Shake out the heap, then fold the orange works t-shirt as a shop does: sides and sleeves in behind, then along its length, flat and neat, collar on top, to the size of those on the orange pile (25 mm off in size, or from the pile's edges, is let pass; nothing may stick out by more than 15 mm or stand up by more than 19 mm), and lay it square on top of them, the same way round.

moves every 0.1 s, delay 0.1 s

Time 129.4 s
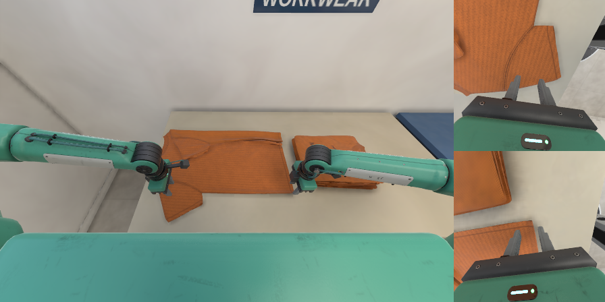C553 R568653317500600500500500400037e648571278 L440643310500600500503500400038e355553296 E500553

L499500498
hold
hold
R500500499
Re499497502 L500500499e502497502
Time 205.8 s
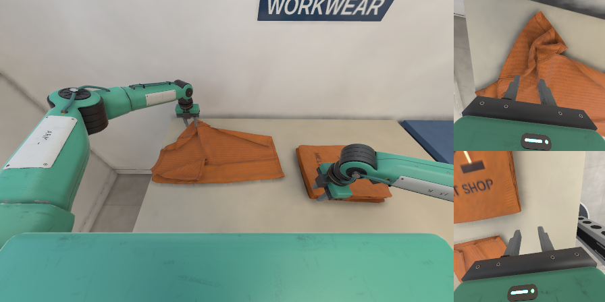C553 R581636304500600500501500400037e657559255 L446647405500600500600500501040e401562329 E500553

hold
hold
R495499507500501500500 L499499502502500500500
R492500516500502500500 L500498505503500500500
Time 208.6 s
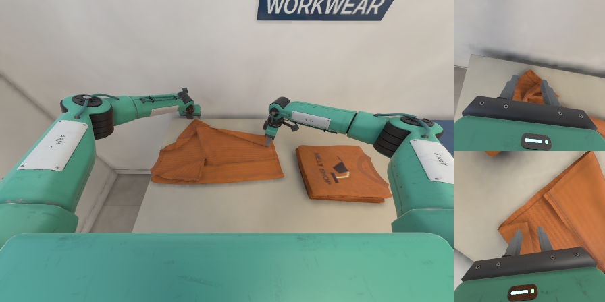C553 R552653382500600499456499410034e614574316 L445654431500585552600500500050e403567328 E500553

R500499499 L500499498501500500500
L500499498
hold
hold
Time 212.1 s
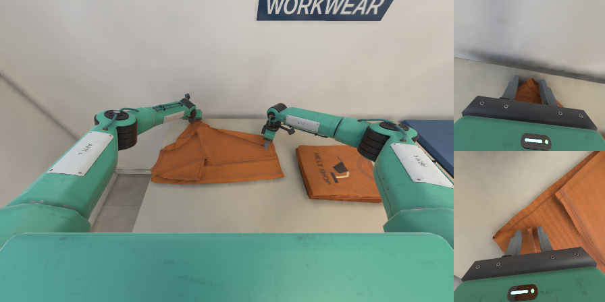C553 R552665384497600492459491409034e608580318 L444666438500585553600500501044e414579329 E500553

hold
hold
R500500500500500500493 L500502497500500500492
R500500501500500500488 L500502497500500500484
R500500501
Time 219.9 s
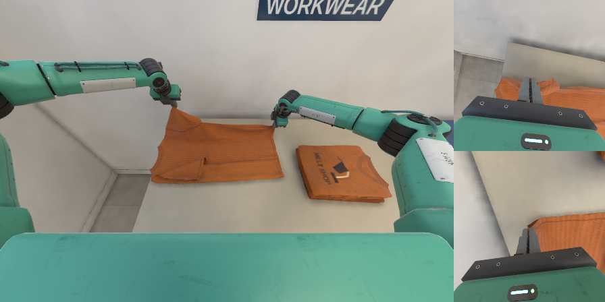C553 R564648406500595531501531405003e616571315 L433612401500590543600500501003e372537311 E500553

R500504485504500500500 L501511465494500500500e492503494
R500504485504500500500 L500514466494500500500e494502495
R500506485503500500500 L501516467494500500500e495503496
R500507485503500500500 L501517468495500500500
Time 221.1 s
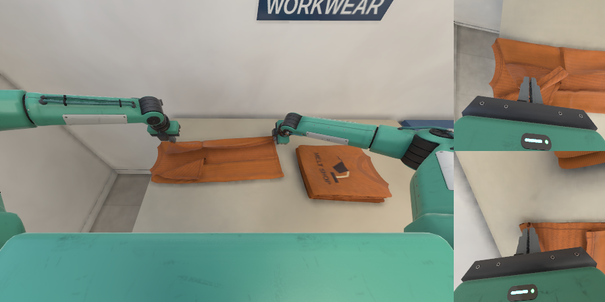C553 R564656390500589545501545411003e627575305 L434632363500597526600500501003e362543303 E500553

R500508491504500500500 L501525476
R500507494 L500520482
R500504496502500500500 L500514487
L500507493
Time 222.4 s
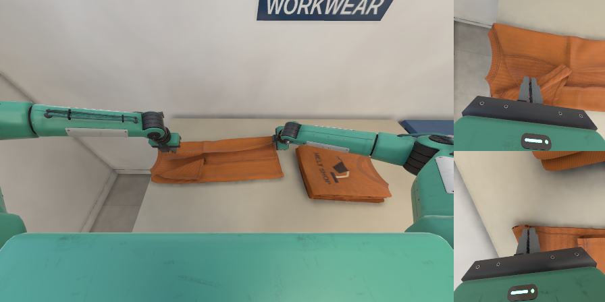C553 R564659387500587549501549413003e629577303 L434639358500597526600500501003e360547302 E500553

R501496503499499500500 L498476525e509488507
R500495504499500500500 L499477526
R500494505499500500500 L499477526
R500492506498500500500 L498478528501500500500
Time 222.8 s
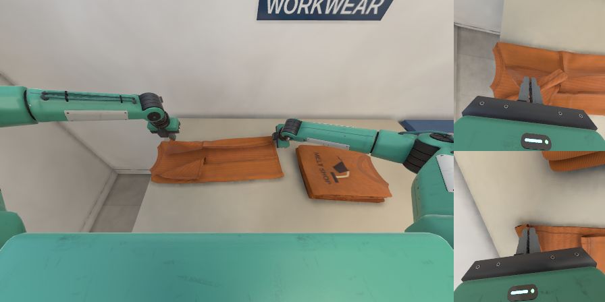C553 R564658389500588548501548412003e629576304 L434629369500597526600500501003e363542304 E500553

R500491507497500500500 L498481528502500500500
R500490510496500500500 L499481529503500500500e511493509
R501489513496500500500 L499482529504500500500
R501487516495500500500 L499482531505500500500
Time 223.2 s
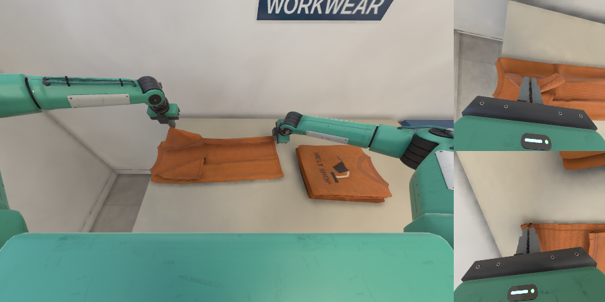C553 R564654393500590544501544410003e627574306 L433621381500596528600500501003e366539306 E500553

R501488517495500500500 L499486532505500500500
R500491518496500500500 L499493533505500500500
R500496517497500500500 L500500533504500500500e517504515
R500501516498500500500 L500508531504500500500e518507516
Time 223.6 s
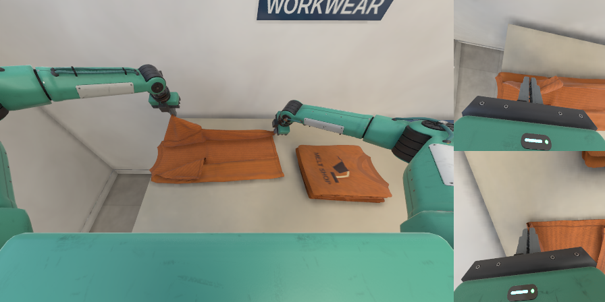C553 R564651400500593538501538407003e623572310 L432617395500594534600500501003e370539310 E500553

R500502515499500500500 L500514529504500500500
R500503513499500500500 L500520527503500501500
R499502511499500500500 L500520525503500500500
R500502510 L500519521503500500500
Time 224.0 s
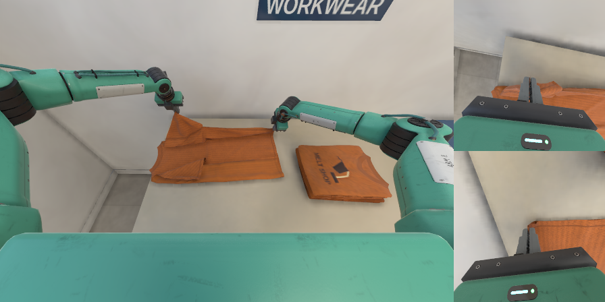C553 R564652407500593536501536407003e617573314 L433624407500593538600500501003e377543316 E500553

R500501506 L500514513503500500500
R500497497 L500502495500500500500
R501494489501500500500 L500489477498500500500e492491494
R501492484502500500500 L500484467496500500500e488485490
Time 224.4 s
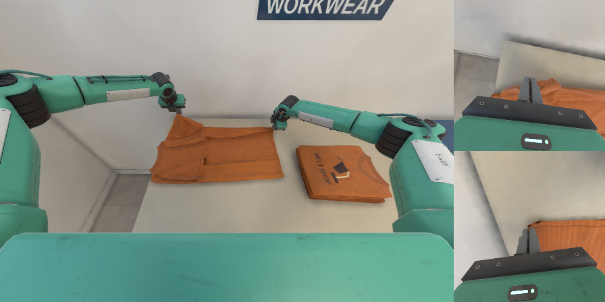C553 R564653407500594535501535406003e615574315 L432628409500592539600500501003e380547317 E500553

R500494482502500500500 L500487464496500500500
R500498483503500500500 L499496464495500500500
R499501485503500500500 L500504466495500500500
R500503486503500500500e507500494 L500512467496500500500
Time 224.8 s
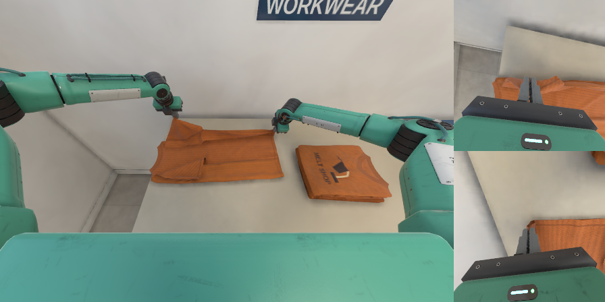C553 R564651402500592539501539408003e621572312 L432625396500594534600500501003e373542313 E500553

R500504486503500500500e506500495 L500517468496500500500
R501505487503500500500 L500519468496500500500
R500506487503500500500 L500519470497500500500
R500507487504500500500 L500520470497500500500e496506497
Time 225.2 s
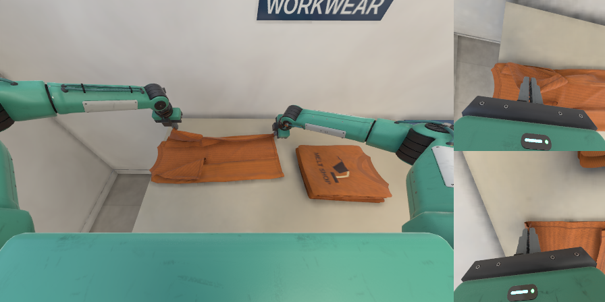C553 R565653396500590543501543410003e624572309 L433632383500596529600500501003e369544310 E500553

R500508486504500500500 L500520470497500500500
R501510486504500500500 L500519470
R500510486503500500500 L500518471
R500509488503500500500 L500514476
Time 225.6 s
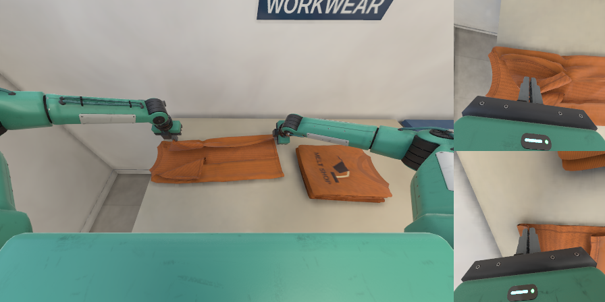C553 R565657391500588548501548412003e627574305 L433640371500597526600500501003e366546307 E500553

R500507491503500500500 L499510484
R500505495 L500505491
R500501498
hold
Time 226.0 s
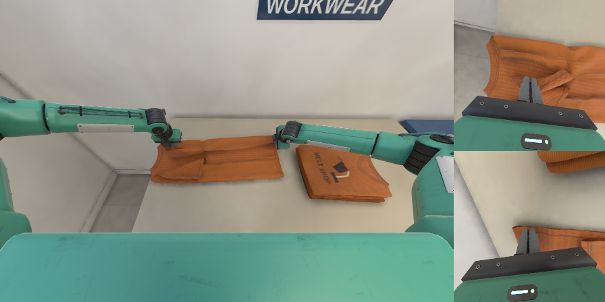C553 R565660388500587550501550413003e629577303 L433643365500597526600500501003e363548305 E500553

hold
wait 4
L505500499499502501500
L510501500498505501500e512497511
R501499499 L516502501497508502500
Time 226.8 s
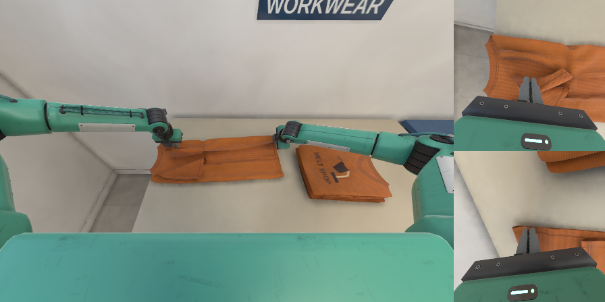C553 R565660388500587550501550413003e629577303 L434644365500597525600500499003e364548306 E500553

R502499499 L518502503497510502500
L520503503496511503500
R501499499 L518503503496511502500
R501499498 L516503504496511502500
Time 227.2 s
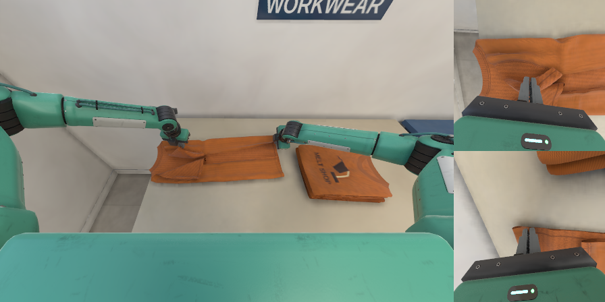C553 R565659388500587550501550413003e629577303 L441645367500598520599503485003e371548312 E500553

L514504506497512502500
R501499498 L513505508497512502500
L511506510496511501500
R501500498 L510506512496511501500
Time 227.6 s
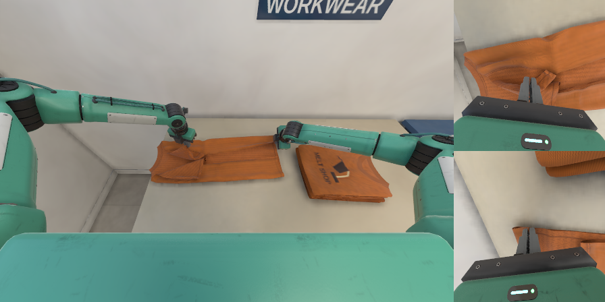C553 R566659388500587550501550413003e630577302 L447647370500599515595505468003e377549317 E500553

R501500498 L509506513496511501500e519504512
L506505511497509501500e516505510
R501499499 L503503507499506501500e510505506
L501502503
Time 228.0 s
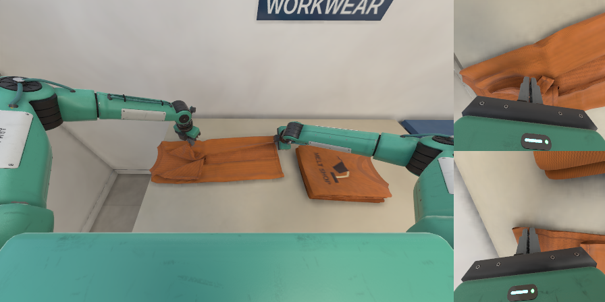C553 R566661388500587550501550413003e630577302 L450651375500600509589504455003e384552321 E500553

L500500501500501500500
hold
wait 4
L499500499
hold
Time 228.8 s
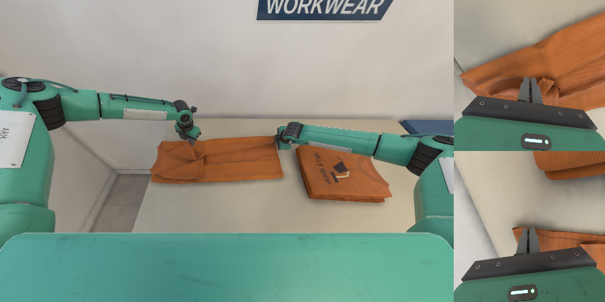C553 R566660388500587550501550413003e630577302 L451651376500600509589504454003e385552322 E500553

hold
hold
R500499498 L502500503499502500500
R500500497 L504502507498504500500
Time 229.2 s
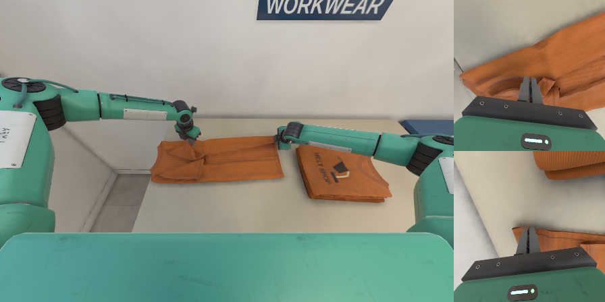C553 R566660388500587550501550413003e630577302 L451651376500600509589504454003e385552322 E500553

R500501497 L506505510496507500500
R499501497 L507506511495508501500
R499501496 L507507511494509501500
R500501496 L507507512495509501500
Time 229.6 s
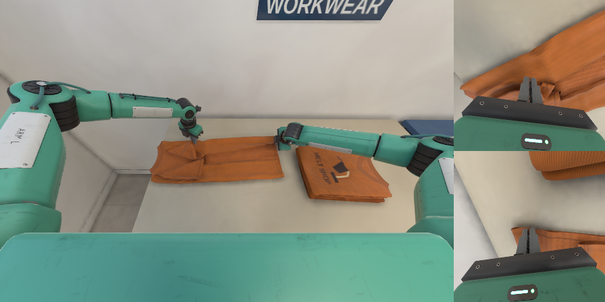C553 R566661387500587550501550413003e630577301 L453653381500600502584501445003e389555324 E500553

R500501496 L505509510495508502500
R500501496 L505509509495508503500
R500501496 L503507507496506503500
L502505504498505502500
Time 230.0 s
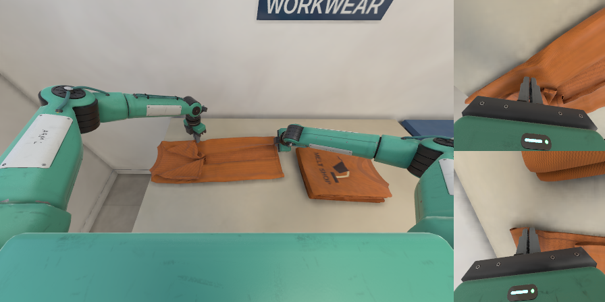C553 R566662385500587550501550413003e631578301 L455657385497600494577499436003e398560328 E500553

hold
R499499499 L500500500500501501500
hold
hold
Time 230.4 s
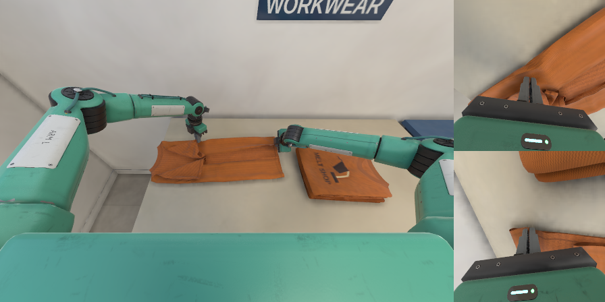C553 R566662385500587550501550413003e631578301 L456658386495600493575499434003e401562329 E500553

hold
hold
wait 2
L502499499500501500500
R499500500 L505500500
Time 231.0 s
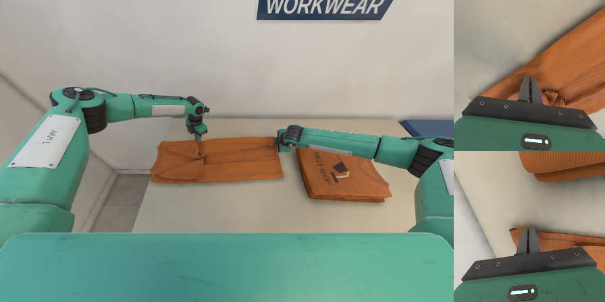C553 R566662385500587550501550413003e631578301 L456658386495600493575499434003e402562329 E500553

R499501501 L508502500500502499500e510504503
R500502501 L508504500500503499500e512504504
R500501501 L505505500
R500501500 L503504499
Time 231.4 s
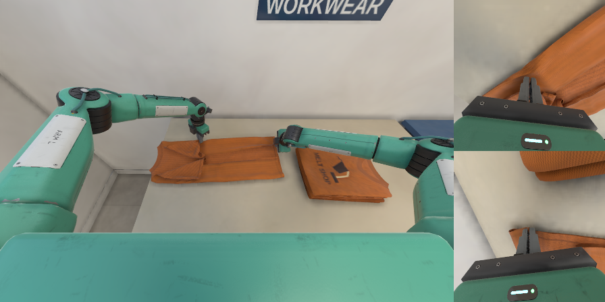C553 R566663386500587550501550413003e630578301 L459660387495600493573499431003e404562330 E500553

L500502499
R499499499
hold
hold
R500499499500500500509 L499499499500500500509
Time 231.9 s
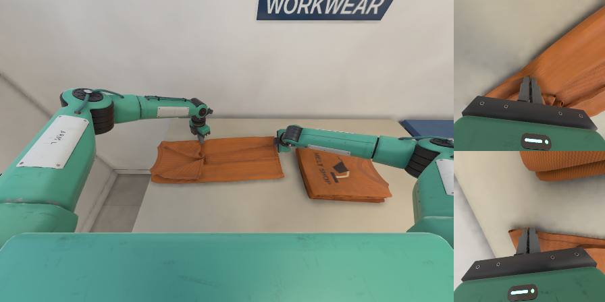C553 R566663386500587550501550413003e630578301 L459661387495600493572499431003e405563330 E500553

hold
hold
hold
R499499499500500500504 L500499499500500500508
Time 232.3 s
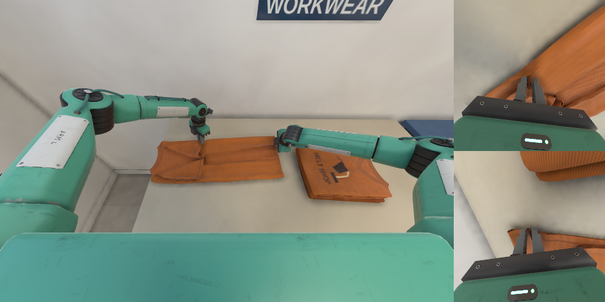C553 R566663386499587550501550413012e630578301 L459661387495600493572499431012e405563330 E500553

hold
R499499499 L500499499500500500508
R499498499
R499497499
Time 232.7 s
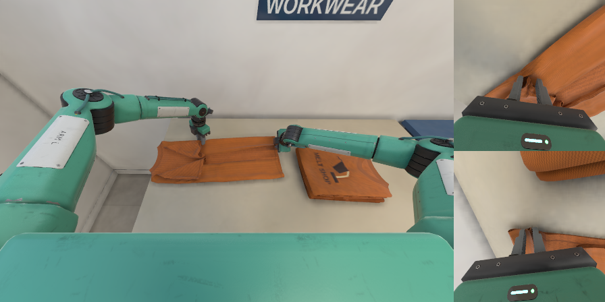C553 R566663386499587550501550413016e630578301 L459661387495600493572499431028e405563330 E500553

R500497499
R500497499500500500503
hold
hold
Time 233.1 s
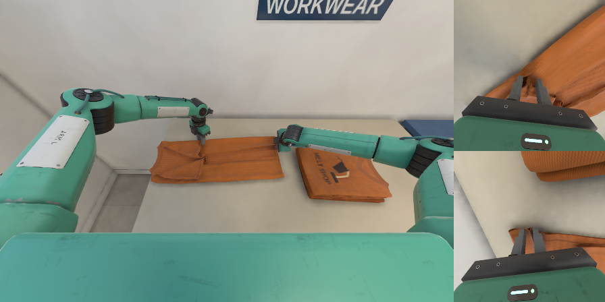C553 R566663386499587550501550413019e630578301 L459661387495600493572499431028e405563330 E500553

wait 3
R500492495 L499491499
R500486490 L500483500
R500482486498498499500 L501478500501498500500
R500482484496495497503 L502479499501495499500
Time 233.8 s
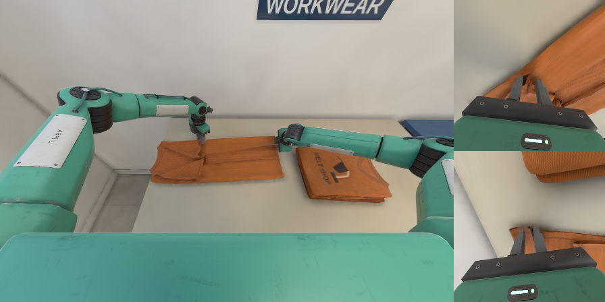C553 R566660384499587550501550413019e632577300 L459658387495600493573499431028e405561330 E500553

R499484485493491496500e502485502 L503482499502493499500
R498486486492489496500e500484504 L503485498502491499500
R498486487491489496500 L504485497502491498500
R499485485491489495500 L504484497503490498500
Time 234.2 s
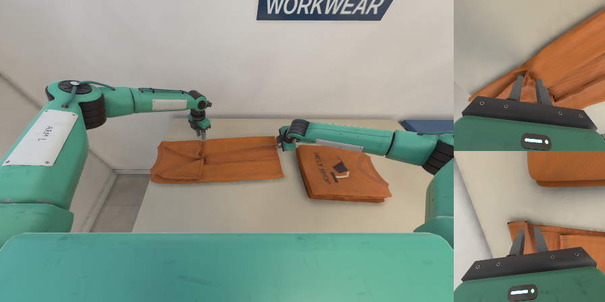C553 R566654378498591542513542410022e634571299 L461651387497600495579500438028e403557329 E500553

R499484484491489495500 L505483496503490499500
R498483483491490495503e499495502 L506483496503491499500e499489500
R498486486493492496500e499490503 L505486497502493499500e500490499
R498490490495494498500 L503490497501495499500
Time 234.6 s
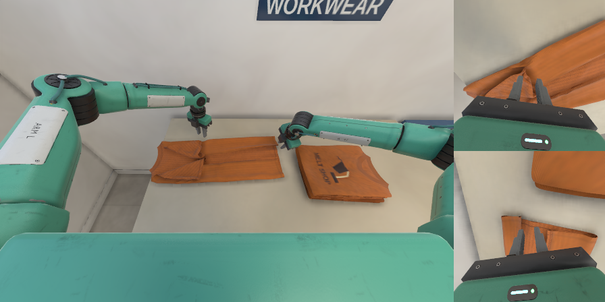C553 R566648372499595530529529409025e635566299 L463644386499600499586500450028e400553329 E500553

R499494495
R499497497499499499500
hold
hold
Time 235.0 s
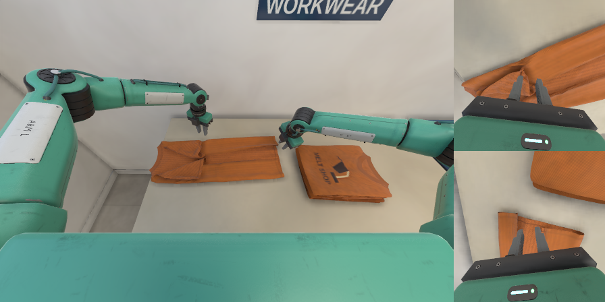C553 R566645370500597526535524410025e635563300 L464642386500600500589500454028e400551328 E500553

hold
hold
L496502498501496499503
L492505497502492499506
L487508497503489499500
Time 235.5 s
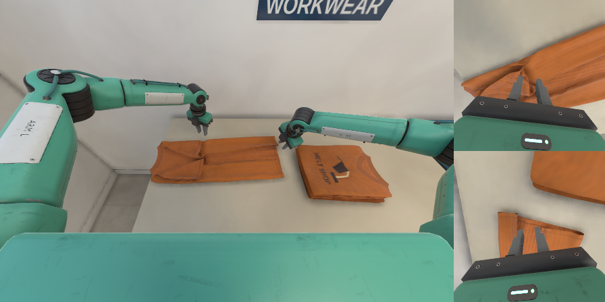C553 R565645370500597526535524410025e634563300 L464642386500600500589500455031e399551328 E500553

L484510497504487499504
L484510497505485499500
L485510497505484499504
L488509498504485499500e492501496
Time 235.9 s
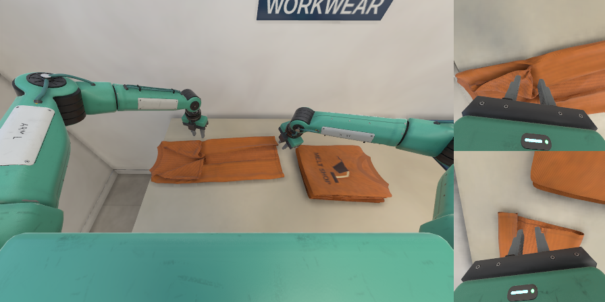C553 R565645370500597526535524410025e634563300 L458646385501600506596501472038e394552326 E500553

L489509498504485499503e494501497
L491509499504486499500e496502498
L491510499504487499500e496504498
L492512499
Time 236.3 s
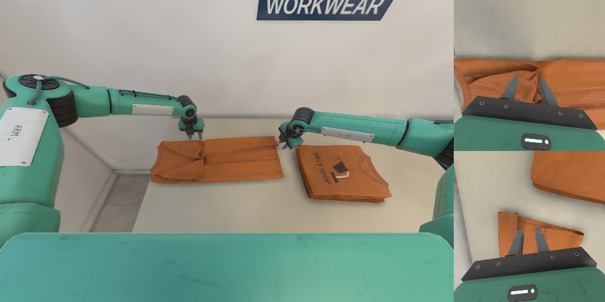C553 R565645370500597526535524410025e634563300 L454651384500599512600500494045e390552324 E500553

L494513498501497500500
L496508498
hold
hold
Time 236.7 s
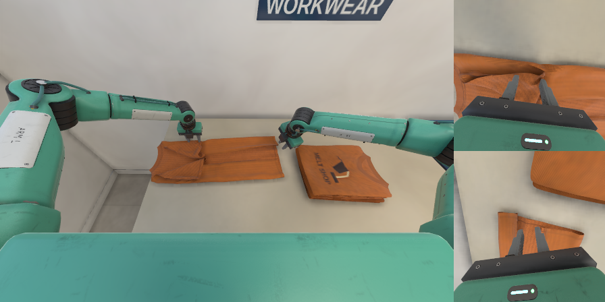C553 R565645370500597526535524410025e635563300 L451655384500599514600500501045e389554324 E500553

L500499499
L500500499
L500502499
L500505499
L500509499
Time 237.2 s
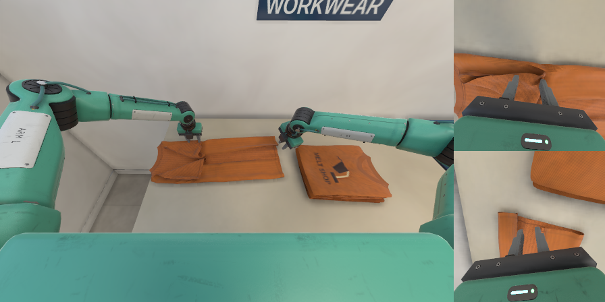C553 R565645370500597526535524410025e634563300 L451656384500599514600500501045e389555324 E500553

L499512499
L499513499
L499512499
L500509499
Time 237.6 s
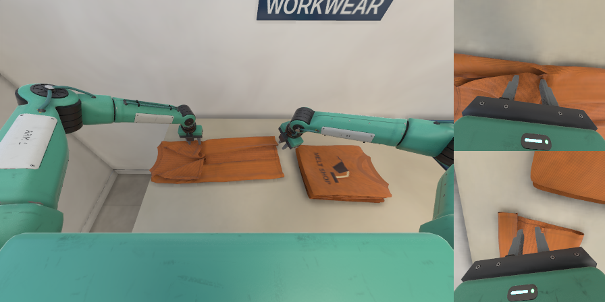C553 R565645370500597526535524410025e634563300 L451661384500599514600500501045e390558324 E500553

L500506499
L499503499
L499501499
hold
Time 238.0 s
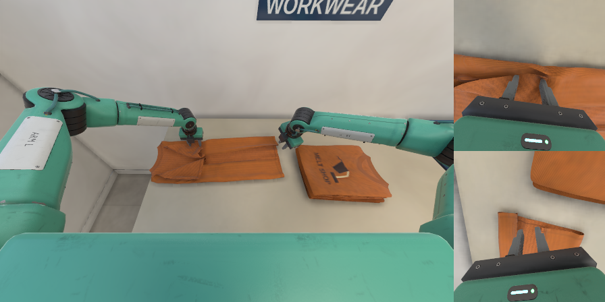C553 R565645370500597526535524410025e634563300 L451664384500599514600500501045e391560325 E500553

hold
L500492499e502493501
L499483499
L499474499
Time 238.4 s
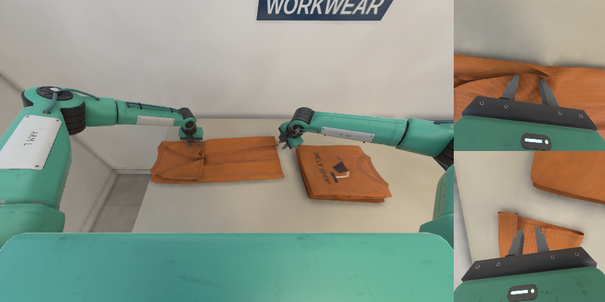C553 R565645370500597526535524410025e635564300 L451662384500599514600500501045e391559325 E500553

L496471498500500500503
L486476497
L475484496
L468491495e478494487
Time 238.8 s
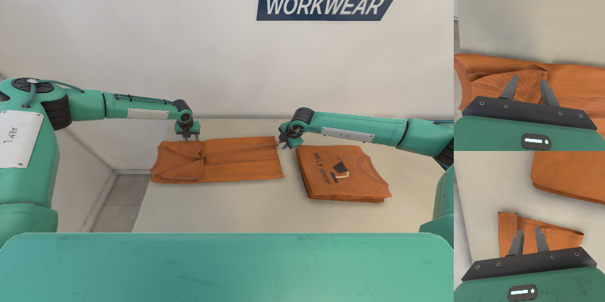C553 R565645370500597526535524410025e634563300 L447652383500599514600500501048e387553323 E500553

L466494495e479495487
L467498495e480499487
L467500496e481501487
L467504496e483503488
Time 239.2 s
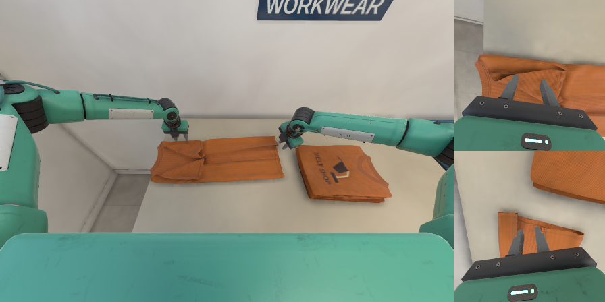C553 R566645370500597526535524410025e635564300 L434651382500599514600500501048e377551317 E500553

L469506496e485505489
L475506496e489503491
L483505497
L491503498
